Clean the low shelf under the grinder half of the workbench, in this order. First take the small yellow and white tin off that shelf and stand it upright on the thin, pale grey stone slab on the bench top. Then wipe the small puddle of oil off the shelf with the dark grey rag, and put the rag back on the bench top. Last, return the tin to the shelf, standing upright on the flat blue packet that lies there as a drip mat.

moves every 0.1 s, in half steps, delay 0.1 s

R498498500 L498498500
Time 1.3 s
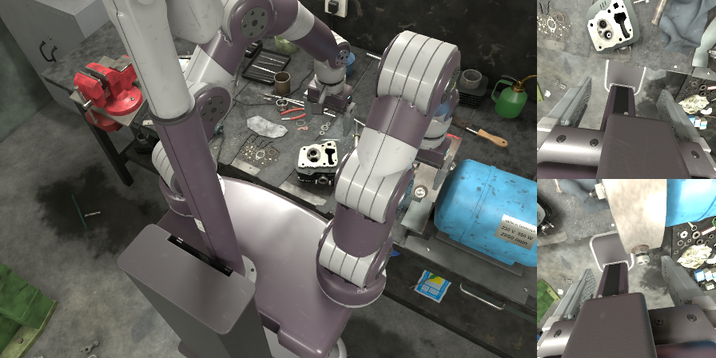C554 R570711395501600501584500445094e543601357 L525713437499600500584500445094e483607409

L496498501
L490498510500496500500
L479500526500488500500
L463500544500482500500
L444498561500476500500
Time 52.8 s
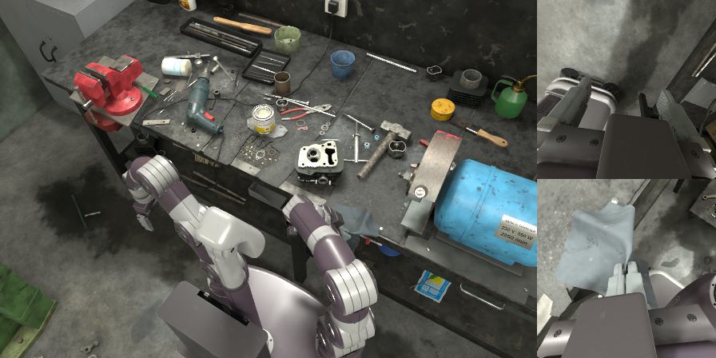C554 R536783397554583512522500402006e527711330 L378831448501600499537500593094e415725414

R500520498e500520500 L502520498e502524498
R500526498e500530498 L502524498e502530498
R502532498e500534500 L502530500e500534500
R502540500e500536500 L502538500e498538502
R502546500e499536504 L500544498e495540503
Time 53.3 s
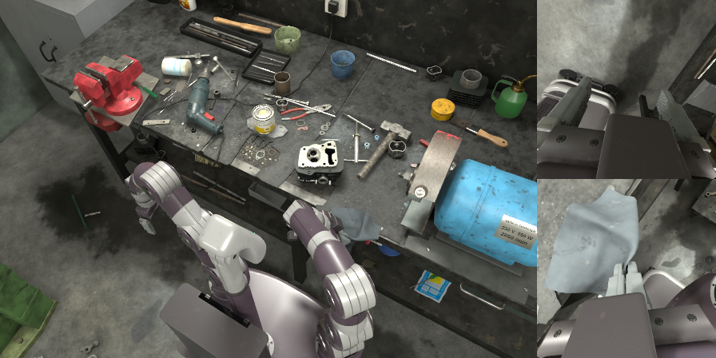C554 R535792397554583512522500402006e527719330 L379839448501600499537500593094e415733414

R500544498e499536504 L500544498e495540503
R500540498e500536500 L500540500e498538502
R502536500e500536500 L502534500e500538500
R502536500e500536500 L502534500e500536500
R500534498e500536500 L500532500e500536500
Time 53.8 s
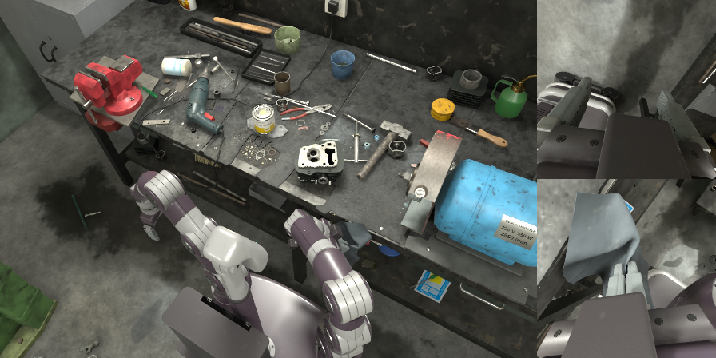C554 R536803397554583512521500402006e527729331 L379850448501600499537500593094e414743414

R500532498e500536498 L500532498e500536498
R502536498e500536500 L500534498e500536500
R502536500e500536500 L502534498e500536500
R500534500e500536500 L502534500e500536500
R500534498e500536498 L502534500e500536500
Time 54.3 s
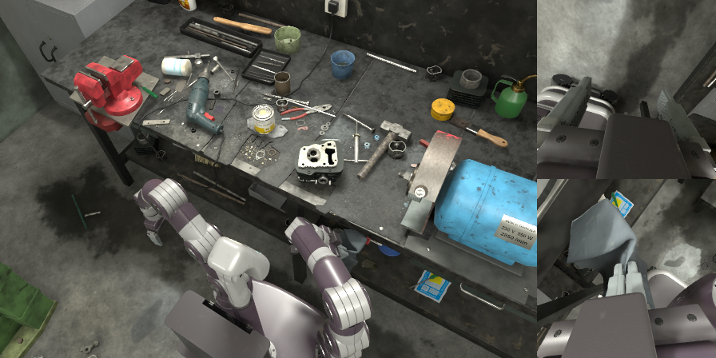C554 R535812397554583512522500402006e527738331 L379860448501600499537500593094e414753414

R502536498e500536500 L500534500e500536500
R502538500e500536500 L500536500e500538500
R502538500e500538500 L500536498e500538500
R500538500e500538500 L502538498e500538500
R500534498e500538498 L502534498e500536500
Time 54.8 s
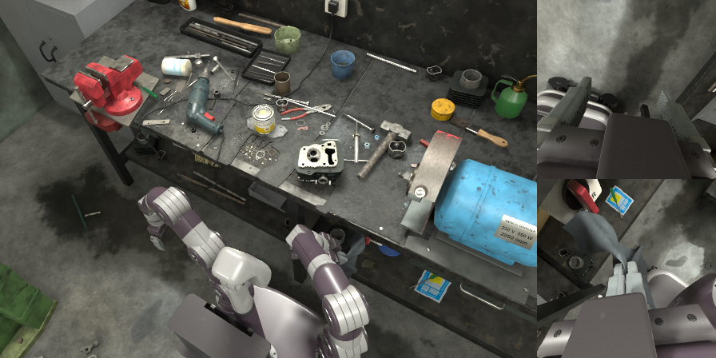C554 R535823397554583512522500402006e527749331 L379870448501600499537500593094e414763414

R500534498e500536498 L500534500e500536500
R502534498e500536500 L500532500e500536500
R502536500e500536500 L500534500e500536500
R502538500e500536500 L500536500e500538500
R500536500e500536500 L500534500e500538500
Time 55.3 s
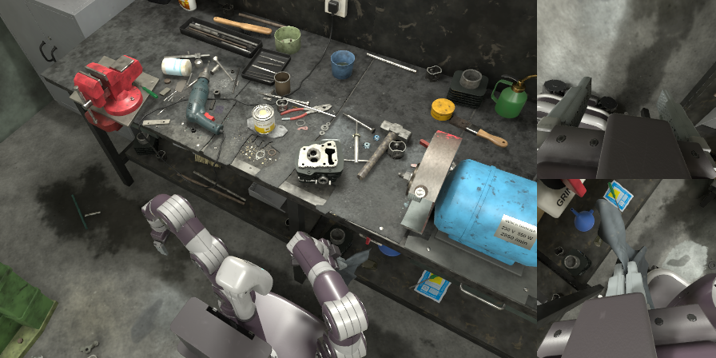C554 R536832397554583512522500402006e527758331 L379880448501600499537500593094e414773414

R500536500e500536500 L502534500e500536500
R500536498e500536500 L502536498e500536502
R502534498e500536498 L500534498e500536500
R502534498e500536500 L500534500e500536500
R502534500e500536500 L500532500e500536500
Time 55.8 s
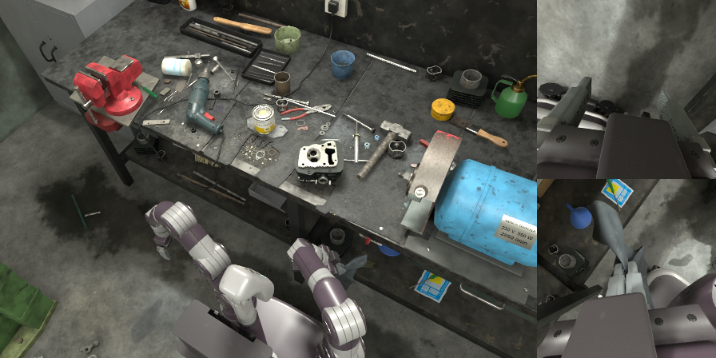C554 R536842397554583512522500402006e527768331 L379890448501600499537500593094e414783414

R500534500e500536500 L502532500e500536500
R500534500e500536500 L502534498e500536500
R500536500e500536500 L500534500e500536500
R502536498e500536500 L500534500e500538500
R502538498e500536500 L500536500e500538500
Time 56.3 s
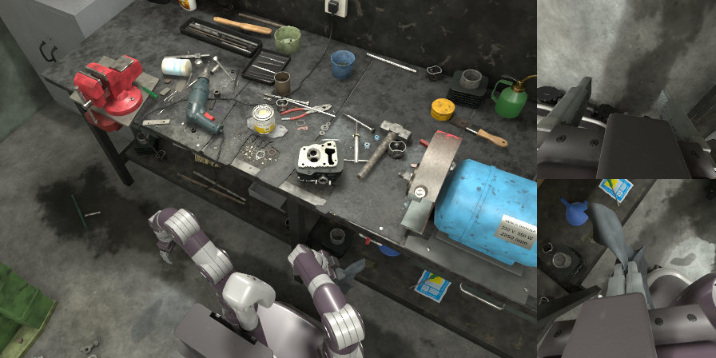C554 R535852397554583512522500402006e527778331 L379899448501600499537500593094e414793414

R500536500e500536500 L500536498e500536500
R500536500e500538500 L500536498e500536500
R500536498e500538498 L502536500e500538500
R502536498e500538498 L502534500e500538500
R502536500e500538500 L500534500e500536500
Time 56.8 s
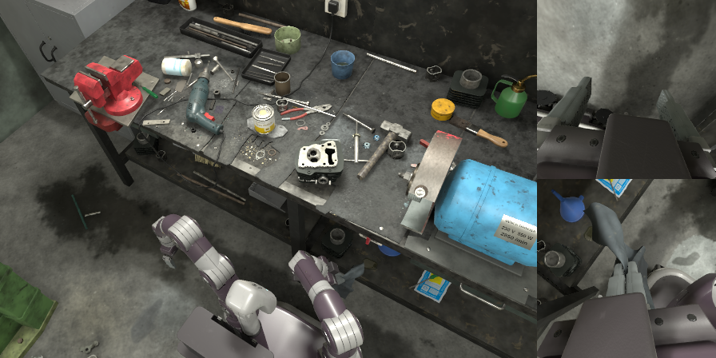C554 R536862397554583512522500402006e527788330 L379909448501600499537500593094e414803414

R500536500e500538500 L500536500e500538500
R500538500e500538500 L500538500e500540500
R500540500e500538500 L500536500e500538500
R502538500e500538500 L500536498e500538500
R502532500e500538498 L502532498e502536498
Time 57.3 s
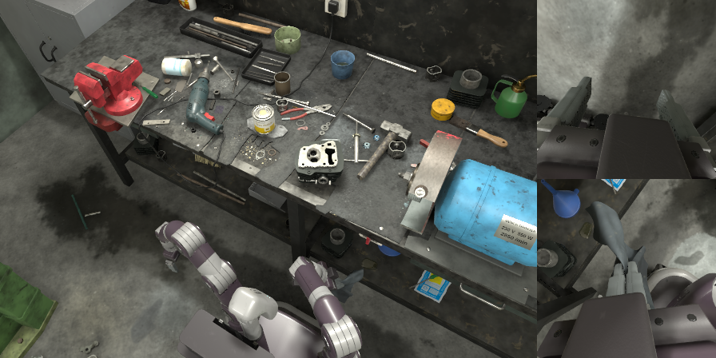C554 R535872397554583512522500402006e527798331 L379920448501600499537500593094e414813414

R500526498e501538494 L500524500e505534495
R500518498e501530496 L500516500e503526496
R500512500e500516498 L500512500e500516500
hold
hold
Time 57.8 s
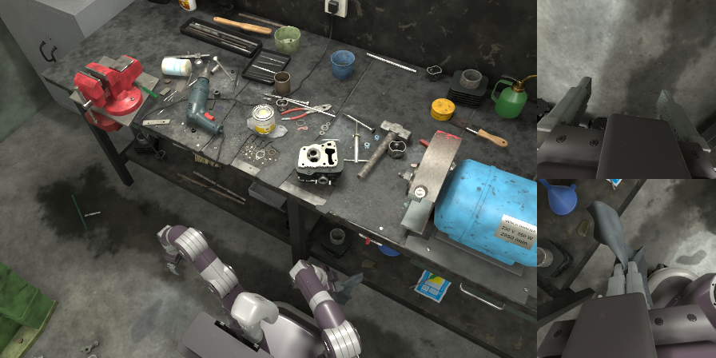C554 R535877397554583512522500402006e527805330 L379924448501600499537500593094e415819413

hold
hold
hold
hold
hold
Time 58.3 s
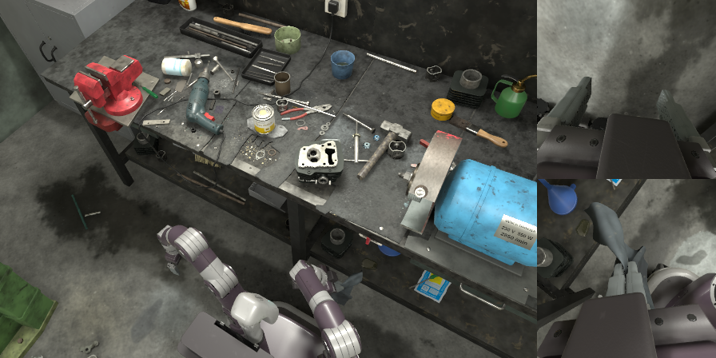C554 R535877397554583512522500402006e527805330 L379924448501600499537500593094e415819414

hold
hold
hold
R511510506500498502500
R523524517
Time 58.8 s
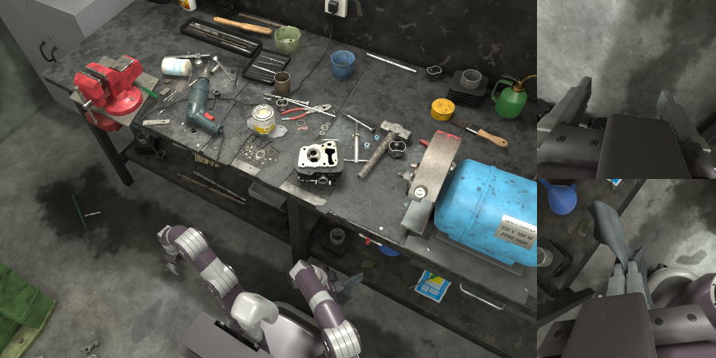C554 R536877397554583512522500402006e527805330 L379924448501600499537500593094e415819414

R539538532499496504500
R551550542499494504500
R560558550499494506500
R565558553501492506500
R567558555501492504500
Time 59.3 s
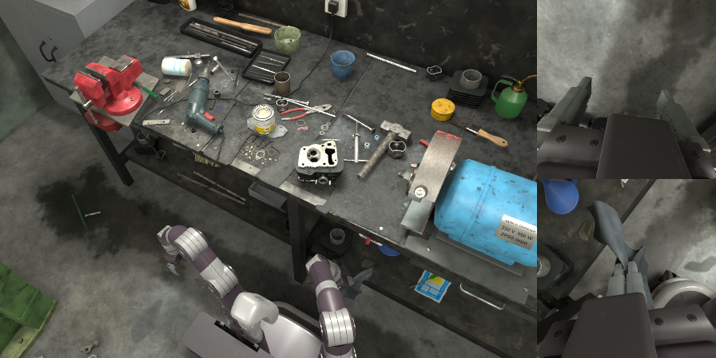C554 R550891409549586513526499404006e525806343 L379925448501600499537500593094e415819414

R566556557501490504500
R566556559501490504500
R566554559501490504500
R564556559501490504500
R562560557501490504500
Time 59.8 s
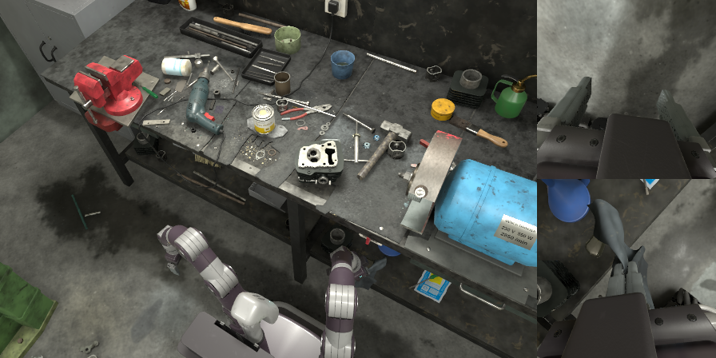C554 R568906425544588515534500406006e532812363 L379925448501600499537500593094e415819414

R556570549502492502500
R549580542502494500500
R540588536500494500500
R531588528
R525578521502498500500
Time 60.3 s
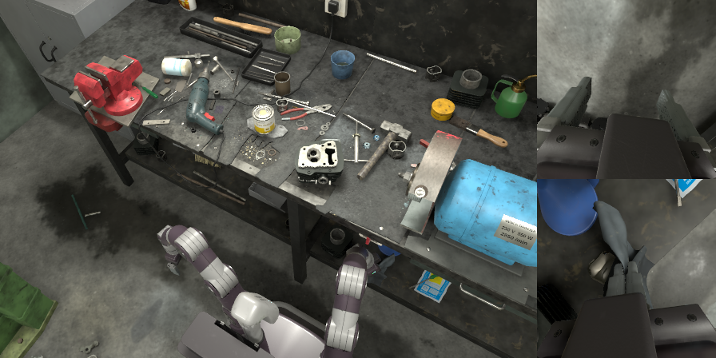C554 R580930436542589517539499408006e542826382 L379925448501600499537500593094e415819414

R517566517
R510550512
R504536509
R492518511502496500500
R479510512500492500500
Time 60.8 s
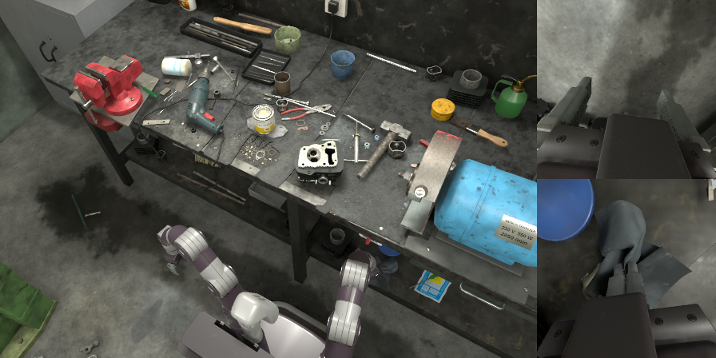C554 R582939439542589518540500408006e544834388 L379925448501600499537500593094e415819414

R474510517500490500500
R472510519500490502500
R472510519500490502500
R474510519500492502500
R474510521500492502500
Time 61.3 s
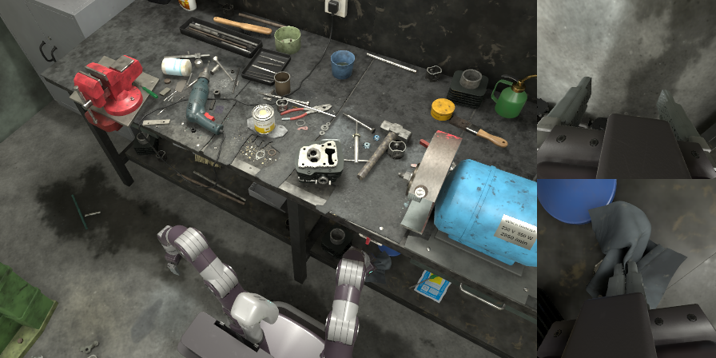C554 R576939444541589521547499412006e541834390 L379925448501600499537500593094e415819414

R474510521502490502500
R473510523502490502500
R473510523500490502500
R477510526500490502500
R481510525500492502500
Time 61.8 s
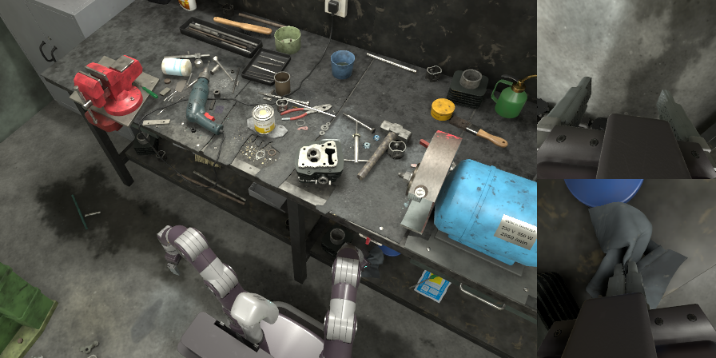C554 R570939450539589525554499416006e538835392 L379925448501600499537500593094e415819414

R497510514500498502500
R518510501502504502500
R530510493502508502500
R533510488500508500500
R534510484498508500500
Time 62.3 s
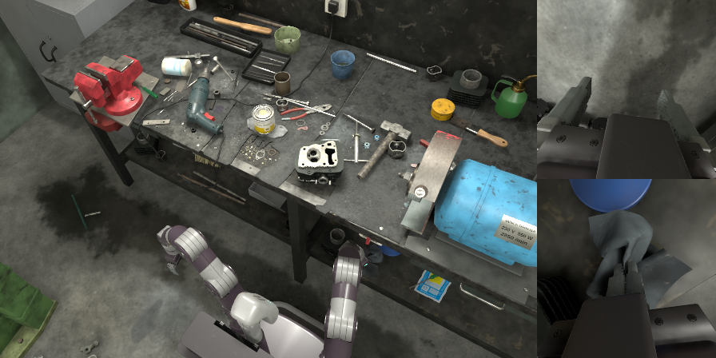C554 R573939451538589524552501415006e540836392 L378925448501600499537500593094e415819414

R534510482498510500500
R534510482498510500500
R532510482498510498500
R530510481498508498500
R532510480496508499500
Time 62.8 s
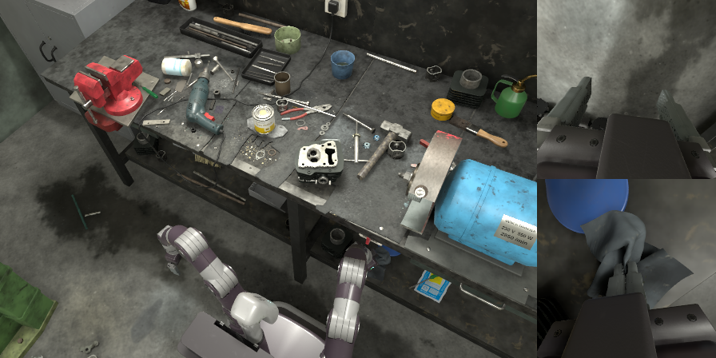C554 R580939447540589522545501411006e544836391 L379925448501600499537500593094e415819414

R531510477496510499500
R525510478498510500500
R506510489498502500500
R487510502498496500500
R477510512498492500500
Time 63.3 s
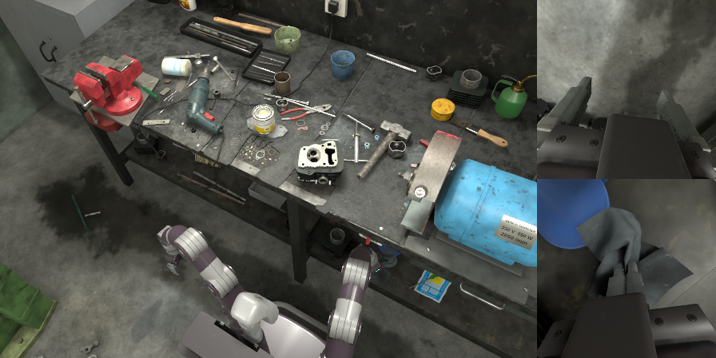C554 R584939444542589519542500409006e545836390 L379925448501600499537500593094e415819414

R472510517500490502500
R472510519500490502500
R472510521500492502500 L502498500
R474510521500492502500
R474510521500490502500
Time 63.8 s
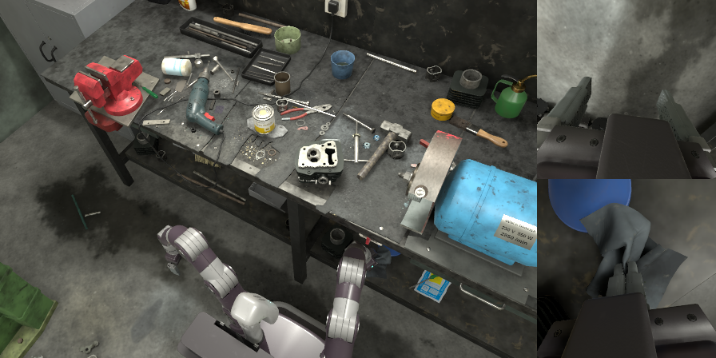C554 R577939449540589522548499413006e542837392 L379925448501600499537500593094e415819414

R474510521500490502500
R475510524502492502500 L500498498
R475510526502492502500
R479510526500490502500 L500498500
R487510516
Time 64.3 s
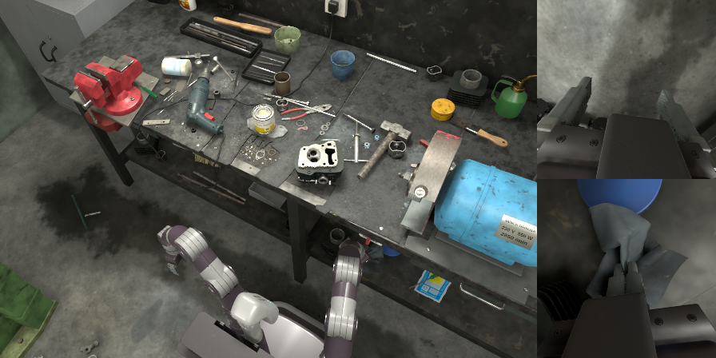C554 R571939455538589525555499417006e539838395 L379924448501600499537500593094e415818414

R493510507
hold
hold
hold
hold
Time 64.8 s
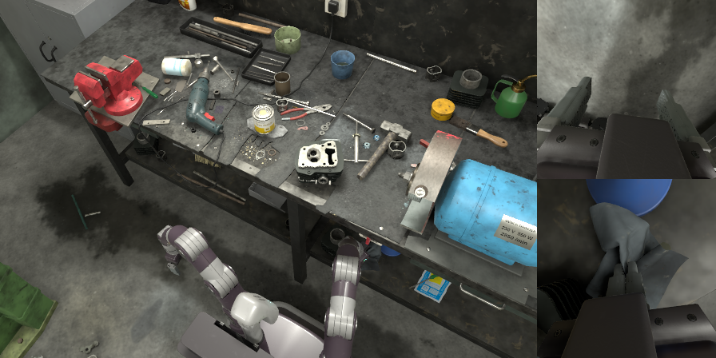C554 R571939456538589525556499417006e539838395 L379924448501600499537500593094e415819414

hold
hold
hold
R511510496500504502500
R522510492500506502500
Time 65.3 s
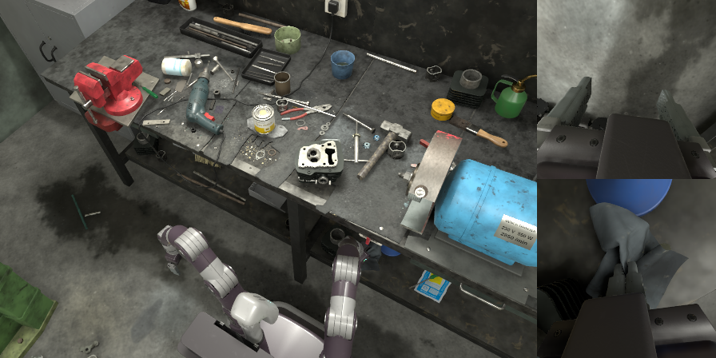C554 R571939456538589525555500417006e539838395 L379925448501600499537500593094e415819414

R531510488500508500500
R532510484500510498500
R532510482498510500500 L500498500
R532510480498508500500
R530510479498508500500
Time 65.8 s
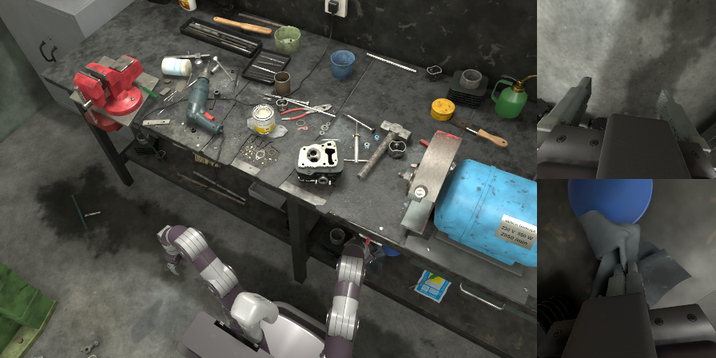C554 R579939453539589523549501413006e543838394 L379925448501600499537500593094e415819414

R528510479498510500500
R531510477498510500500
R531510475498510500500
R527510475496510499500
R523510476496508499500
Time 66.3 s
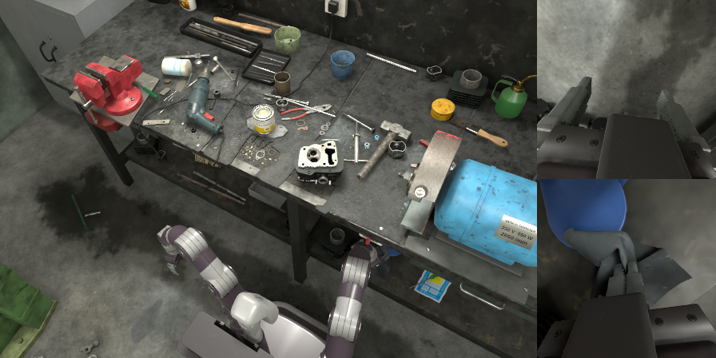C554 R586939448541589519541501409006e547838392 L378925448501600499537500593094e415819414

R505510487498502498500
R486510499498496500500
R474510507498492500500
R471510513500490502500
R470510517500492502500 L502498500
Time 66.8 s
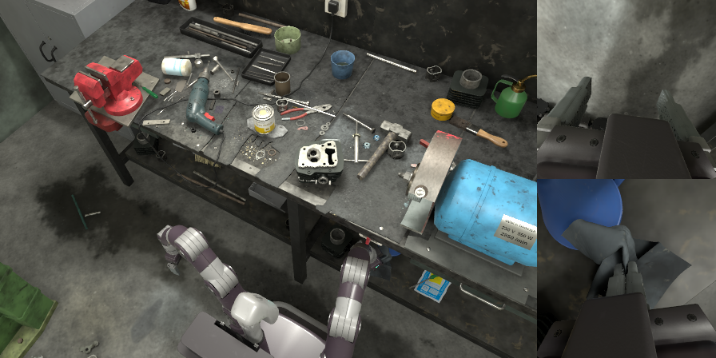C554 R583939449542589521545500411006e545837392 L379924448501600499537500593094e415819414

R470510519500492502500
R470510519500490502500
R472510519500490502500 L500498498
R472510519500492502500
R474510521502492502500
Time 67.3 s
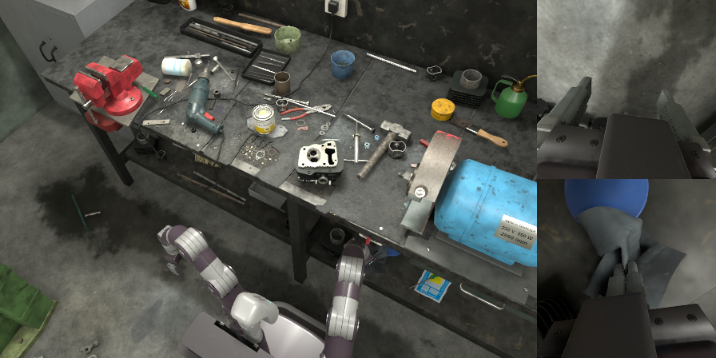C554 R576939454540589523551499414006e541838394 L379924448501600499537500593094e415818414

R473510523501490504500
R477510522499492504500
R498510510500498502500
R517510497502504502500
R529510489502508500500 L500498500
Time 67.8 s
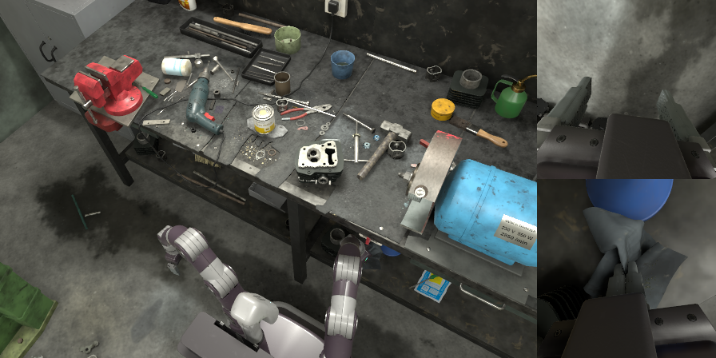C554 R574939457538589525554501416006e541839395 L379924448501600499537500593094e415818413

R531510486498508500500
R532510482498508500500
R530510479498510500500
R530510479498510500500
R530510479498510500500
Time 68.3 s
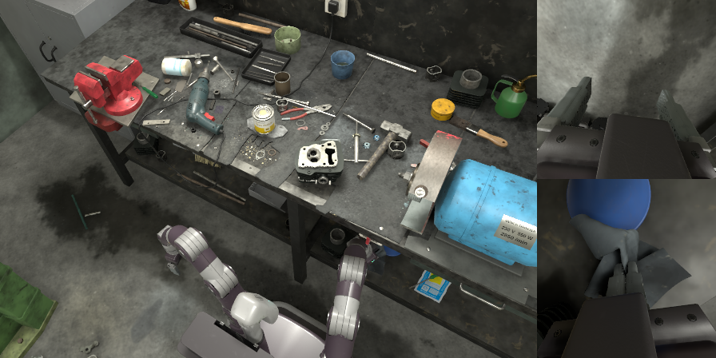C554 R581939454539589522548501412006e544839394 L379924448501600499537500593094e415818414

R531510477498510500500
R529510477498508500500
R527510475498508500500
R523510476498508500500
R505510487498502500500
